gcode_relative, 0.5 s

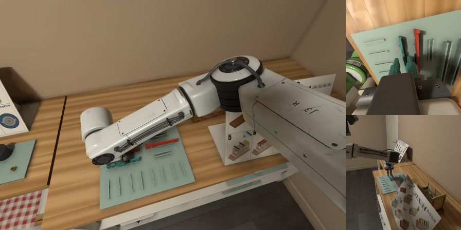R 794 238 60, 0 0 -100, 98 -18 0, 22. Base. Camera 510 163 610, 56 -27 -79, -43 -90 0

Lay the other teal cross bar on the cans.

G91 G1 X0.9 Y-1.5 Z-25.0
